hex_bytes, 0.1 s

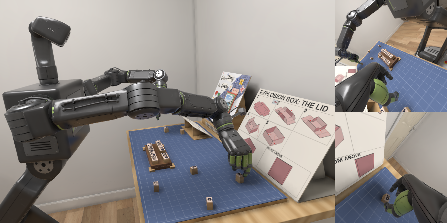R 214 400 692, 0 100 0, 42 0 -91, 19, tips 15 23 124, 15 70 126, 6 44 74, -10 41 66, -21 39 60. L -71 331 1165, 0 100 -1, 10 1 100, 22, tips 15 -21 124, 15 -73 126, 7 -44 74, -10 -41 66, -21 -39 59. Base. Camera 456, -2 26 97, 100 7 0

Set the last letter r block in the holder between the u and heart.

8017FD83D800800800DCC8018168008077E17F4800800800800800800800800800800800800800800800C50800800800800800800800800800800800800800800800800800800
